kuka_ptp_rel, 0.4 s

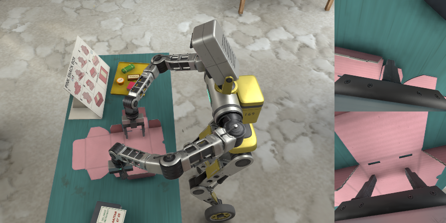R joints 71 25 -85 83 85 -70 141, 478 -34 17, -2 31 -95, -100 -7 0, 80. L joints 90 27 -113 68 -85 72 -46, 545 210 20, 0 9 -100, 100 7 1, 0. Torso joints 379. Base. Camera 386 942 1422, -5 -62 -78, -100 10 -1

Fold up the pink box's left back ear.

R: PTP_REL {A1 0.00, A2 -0.03, A3 0.00, A4 -0.05, A5 0.01, A6 0.00, A7 -0.02}
R: GRIP(79.8)
L: PTP_REL {A1 1.32, A2 0.13, A3 0.48, A4 0.91, A5 0.42, A6 1.34, A7 0.51}
